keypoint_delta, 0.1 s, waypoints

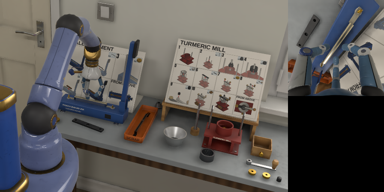R -180 851 1558, -3 100 -2, 25 3 97, 38, tips 0 -27 146, 23 13 146, -23 14 146. Base. Camera 947, 4 47 88, 100 -9 0

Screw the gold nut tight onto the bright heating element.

R470490480522500494478500506t500500500i500500500m499500500 B500500500
